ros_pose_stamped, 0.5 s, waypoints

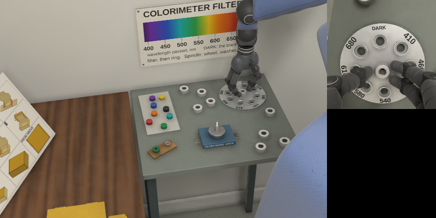R 792 -270 35, 0 0 -100, 11 99 0, 30, tips 0 -27 176, 15 25 178, -15 25 178. Camera -438 681 1226, 69 -33 -64, -47 -88 -5
pose: {position: {x: 0.7923, y: -0.2704, z: 0.0345}, orientation: {x: 0.053, y: 0.999, z: -0.001, w: 0.000}}
gripper: {position: 0.0296}
thumb: {thumb_x: 0.0000, thumb_y: -0.0266, thumb_z: 0.1761}
index: {index_x: 0.0152, index_y: 0.0255, index_z: 0.1776}
middle: {middle_x: -0.0152, middle_y: 0.0255, middle_z: 0.1776}

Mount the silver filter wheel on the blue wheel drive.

pose: {position: {x: 0.7915, y: -0.2702, z: 0.0271}, orientation: {x: 0.053, y: 0.999, z: -0.001, w: 0.000}}
thumb: {thumb_x: 0.0000, thumb_y: -0.0266, thumb_z: 0.1762}
index: {index_x: 0.0152, index_y: 0.0256, index_z: 0.1776}
middle: {middle_x: -0.0152, middle_y: 0.0256, middle_z: 0.1776}
